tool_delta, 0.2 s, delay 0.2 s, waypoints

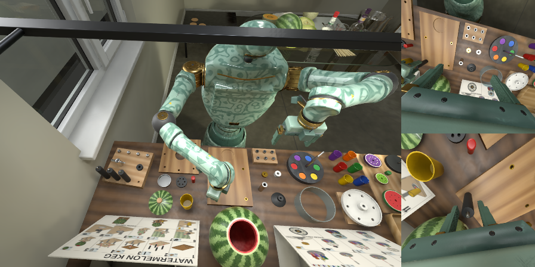R 72 767 223, 0 100 0, 41 0 91, 44. L 335 550 341, 0 100 0, 100 0 -5, 110. Base. Camera 877, 1 83 56, 100 -1 0

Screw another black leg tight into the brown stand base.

R500500492500500499499 L498508502501496502500 B500500500
